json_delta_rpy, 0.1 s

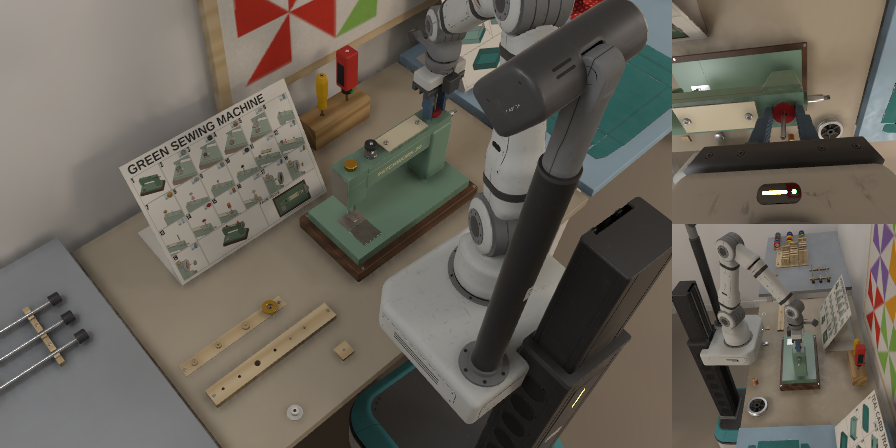R 413 -156 1030, -1 0 -100, 7 -100 0, 33. Base. Camera -357 694 2079, 49 -37 -79, -60 -80 0

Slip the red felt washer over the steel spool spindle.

{"arm": {"position": {"x": -0.3, "y": 0.3, "z": -0.2}, "rotation": {"roll": 0.0, "pitch": 0.0, "yaw": 0.3}, "grip": 0.39}}
